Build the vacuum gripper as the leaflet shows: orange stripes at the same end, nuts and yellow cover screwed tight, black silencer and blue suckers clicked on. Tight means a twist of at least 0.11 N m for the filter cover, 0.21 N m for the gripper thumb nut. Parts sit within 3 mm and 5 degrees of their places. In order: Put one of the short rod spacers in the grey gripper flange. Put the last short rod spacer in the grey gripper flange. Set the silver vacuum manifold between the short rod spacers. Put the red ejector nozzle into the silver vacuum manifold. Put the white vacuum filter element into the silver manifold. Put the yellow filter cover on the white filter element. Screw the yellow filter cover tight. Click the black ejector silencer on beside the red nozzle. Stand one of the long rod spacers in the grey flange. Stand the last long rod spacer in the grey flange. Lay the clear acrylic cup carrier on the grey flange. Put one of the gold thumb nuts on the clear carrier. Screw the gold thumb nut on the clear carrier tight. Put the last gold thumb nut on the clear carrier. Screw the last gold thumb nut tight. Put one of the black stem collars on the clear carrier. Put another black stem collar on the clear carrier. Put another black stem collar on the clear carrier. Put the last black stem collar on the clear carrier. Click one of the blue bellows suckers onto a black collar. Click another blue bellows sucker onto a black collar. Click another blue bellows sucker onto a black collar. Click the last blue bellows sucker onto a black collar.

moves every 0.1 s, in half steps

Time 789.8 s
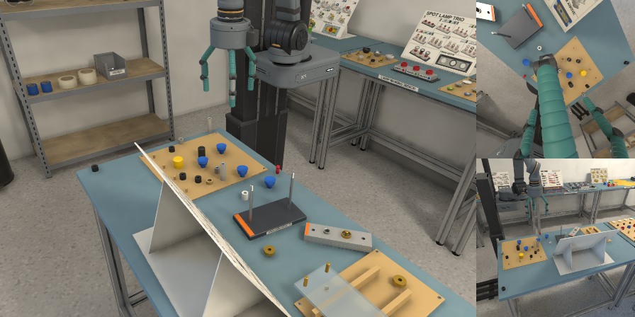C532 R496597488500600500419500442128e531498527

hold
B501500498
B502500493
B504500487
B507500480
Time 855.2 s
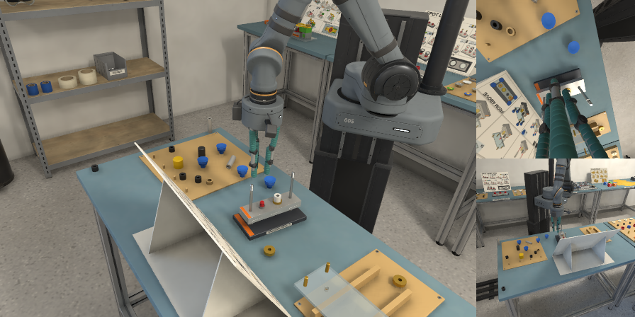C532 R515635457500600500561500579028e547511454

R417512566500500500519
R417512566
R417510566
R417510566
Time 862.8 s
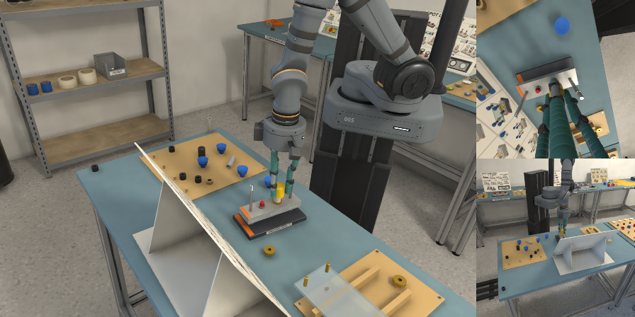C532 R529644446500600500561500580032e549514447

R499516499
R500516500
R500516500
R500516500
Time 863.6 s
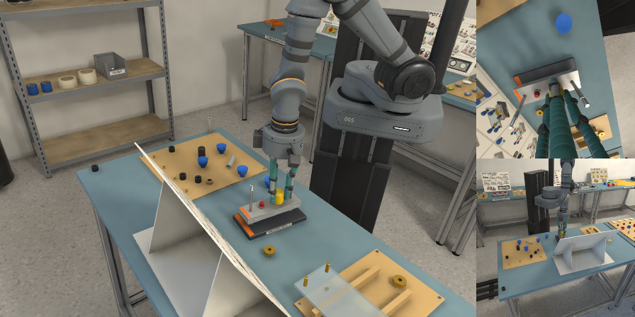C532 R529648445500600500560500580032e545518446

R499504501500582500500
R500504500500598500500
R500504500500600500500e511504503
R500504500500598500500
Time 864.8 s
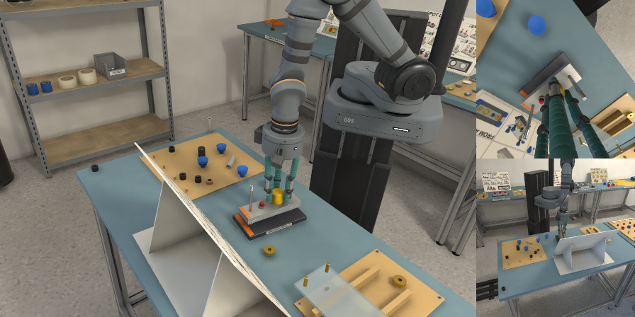C532 R529649446500600500582500557036e546518446

R500500500500390500500
R500500500500432500500
R500500500500484500491
R500500500500546500500
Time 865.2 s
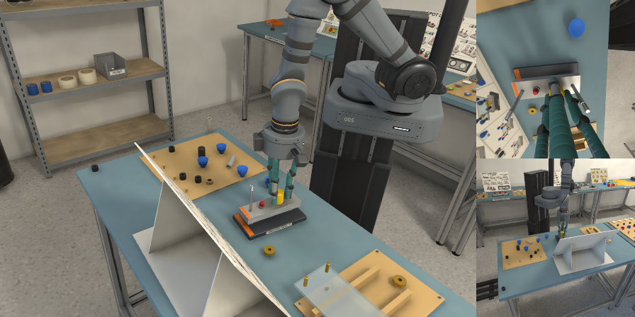C532 R529649446500600500543500590036e546518446

R500500500500594500500
R500500500500614500500
R500500500500618500500
R500500500500618500500
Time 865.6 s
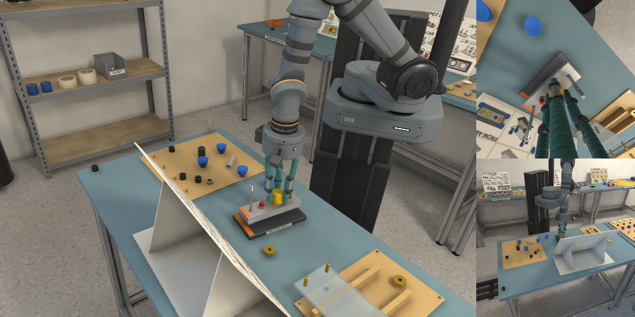C532 R529649445500600500594500533032e546519446

R500500500499610501500
R500500500499568501500
R500500500500516500510
R499500501500454500504
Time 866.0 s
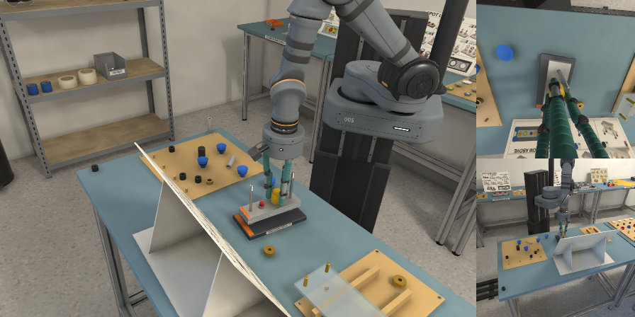C532 R529649445500600500599500483032e547519447

R500500500499406501500
R503500500500386500500
R501500501501382501500
R500500500500382500500
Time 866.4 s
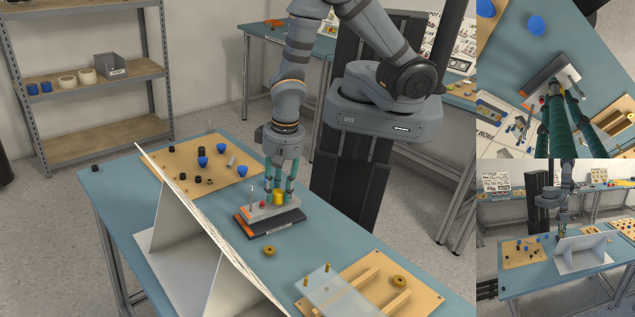C532 R529649446500600500582500558036e546518446

R499500499500392500500e496500501
R497500500500432500500
R501500501500484500491
R500500500500546500500
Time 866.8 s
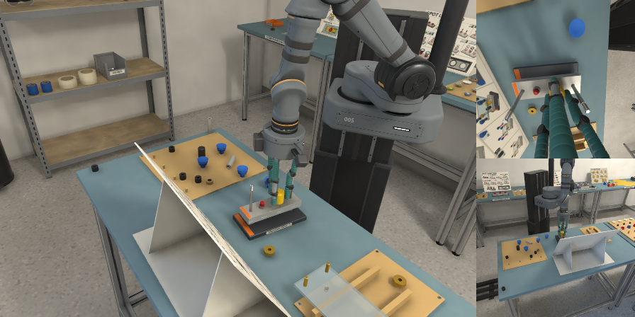C532 R529649446500600500543500590036e545518446

R500500500500594500500
R500500500500614500500
R499500501500618500500
R499500501500618500500
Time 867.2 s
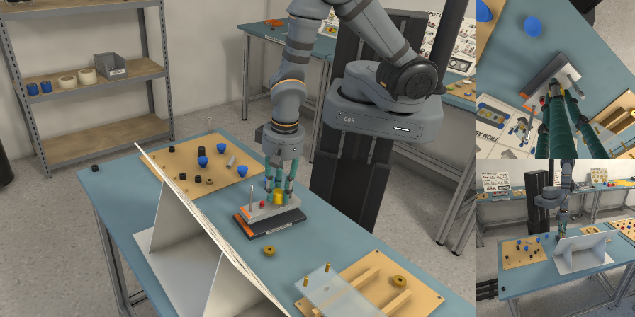C532 R529649446500600500590500543032e546519446

R500500500499610501500
R500500500499568501500
R499500499500516500510
R499500499501454501504
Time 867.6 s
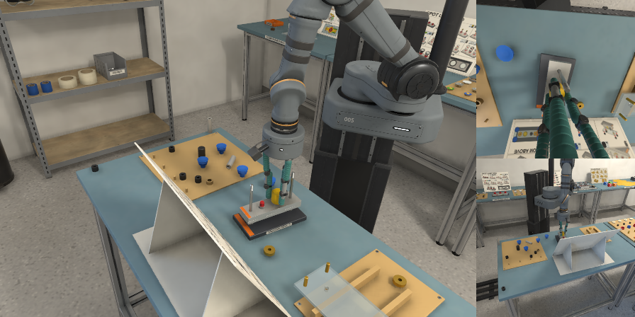C532 R529649446501600500598499483033e546519447

R500500500500406503500
R501500501500386500500
R500500500500382500500e499500501
R499500499500382500500
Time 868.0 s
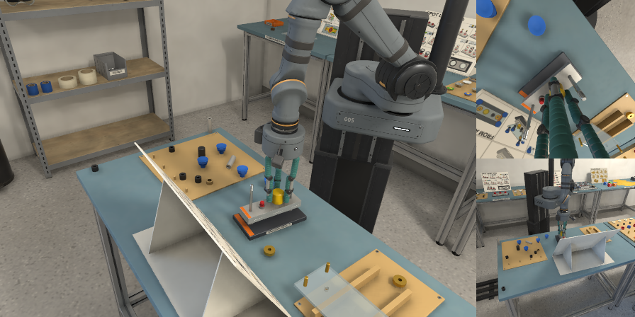C532 R529649446500600500582500558036e546518446

R500500500500392500500
R501500501500432500500
R500500500500484500491
R500500500500546500500
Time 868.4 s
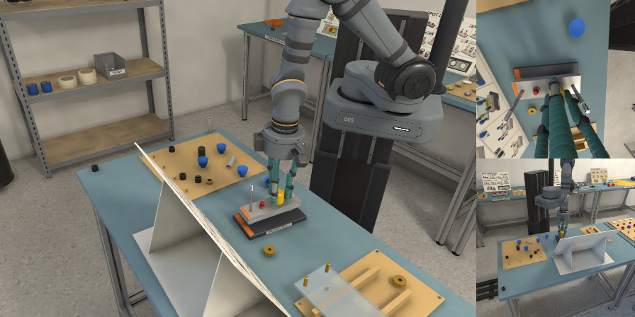C532 R529649446500600500543500590035e545518446

R500500500500594500500
R500500500500616500500
R500500500500618500500
R500500500500618500500
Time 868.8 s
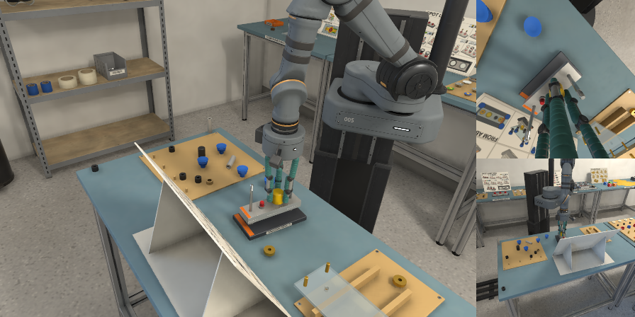C532 R529649446500600500594500533032e546519446

R500500500499610501500
R500500500499568501500
R500500500500516500510
R499500499500454500504
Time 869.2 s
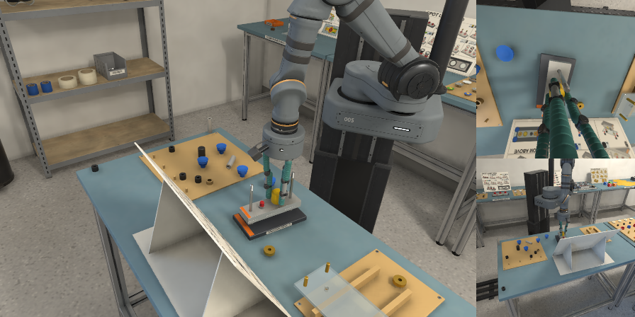C532 R529649446501600500598500483033e547519447

R497500500499406501500
R500500500499386501500
R501500501500382500500
R501500501500382500500
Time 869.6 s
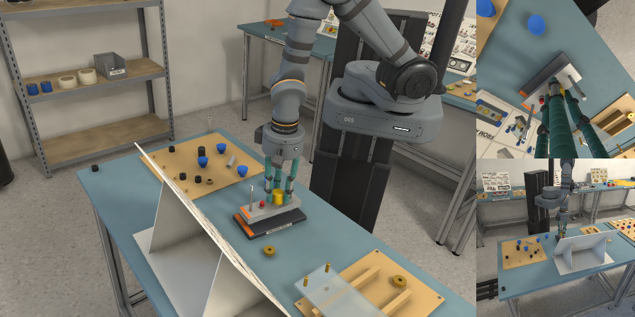C532 R529649445500600500588500548036e546519447

R500500500500390500500
R499500499500432500500
R500500500500484500491
R500500500500546500500
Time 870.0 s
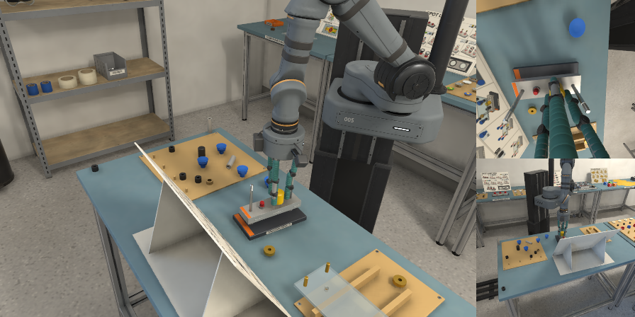C532 R529649446500600500543500590036e545518447

R500500500500594500500
R500500500500616500500
R500500500500618500500
R500500500500618500500
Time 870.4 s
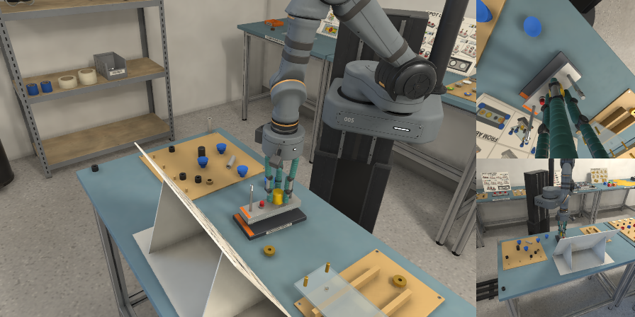C532 R529649446500600500590500543032e545518446

R500500500500610500500
R500500500499568501500
Re510502504
hold
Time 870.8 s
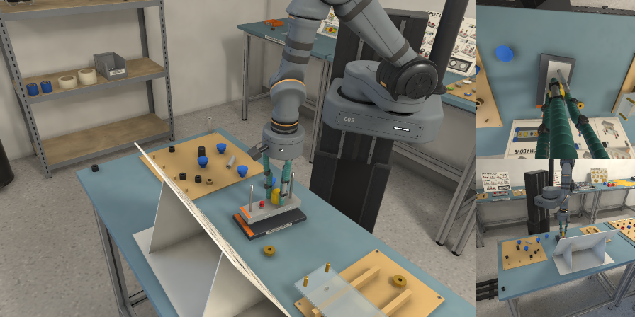C532 R529649446501600500598499481032e546519447

R500500500501500501500
hold
hold
hold
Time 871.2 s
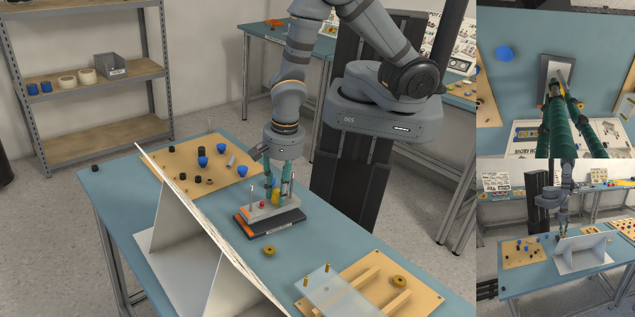C532 R529649445500600500598500481032e547519446

R499500501500450500510
R499500501500402500504
R499500501499384501500e498498504
R500500500500382500500
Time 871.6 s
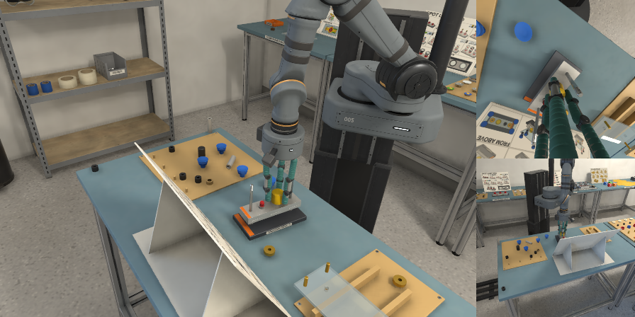C532 R529649446500600500593500538036e546519447

R501500499500382500500
R500500500500390500500
R499500501500432500500
R500500500500484500491
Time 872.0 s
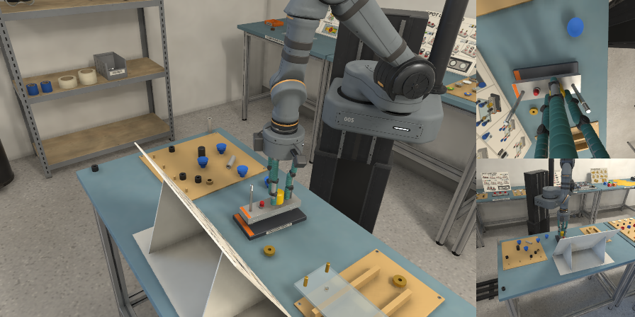C532 R529649446500600500543500590036e545518446

R501500499500546500500
R500500500500594500500
R500500500500616500500
R500500500500618500500
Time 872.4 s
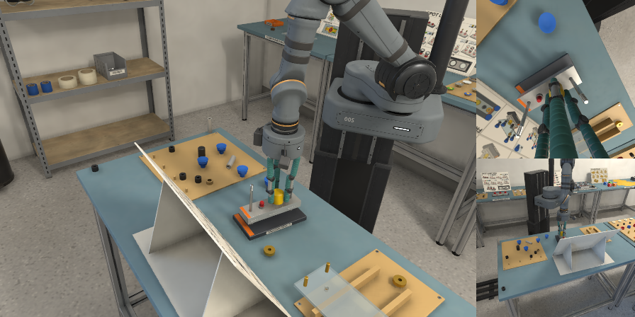C532 R529649445500600500585500553032e545518446

R500500500500618500500
R499500501500610500500
R499500501500568500500
R499500501500514500510
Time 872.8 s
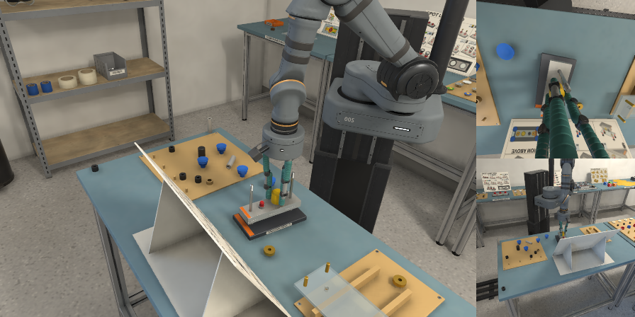C532 R529649445501600500599499485032e546519447

R499500501499454501504
R499500501500406503500
R500500500501386501500
R501500499501382499500
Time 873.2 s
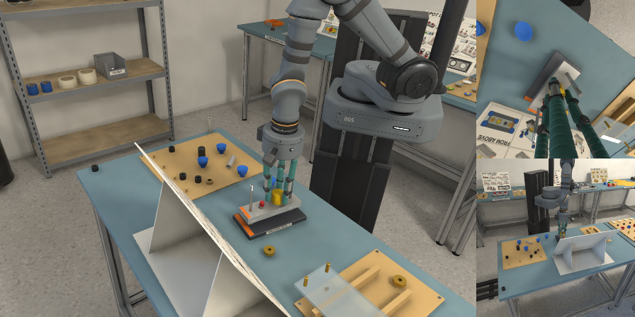C532 R529649446500600500593500538036e546519446

R500500500500382500500e496498501
R500500500500390500500
R501500501500432500500
R500500500500484500491
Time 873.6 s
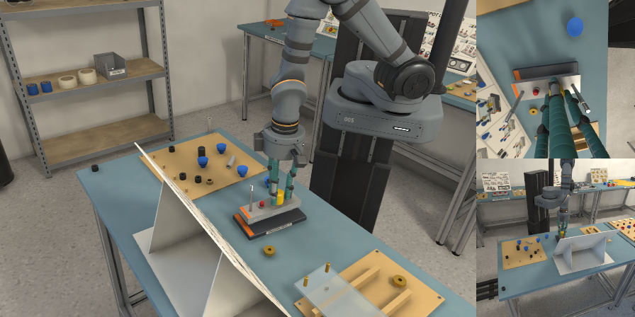C532 R529649446500600500543500590036e545518446

R500500500500546500500
R500500500500594500500
R500500500500616500500
R500500500500618500500
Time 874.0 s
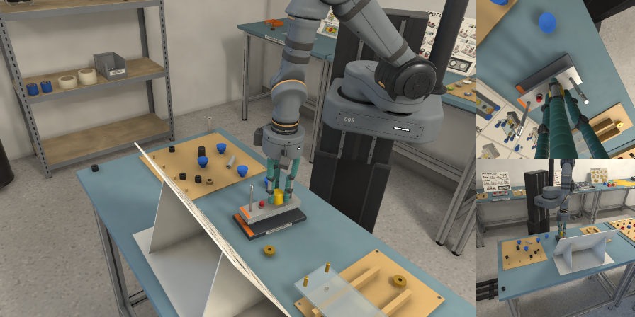C532 R529649445500600500585500553032e545519446

R500500500500618500500
R500500500500610500500
R500500500499568501500
R499500501499516501510
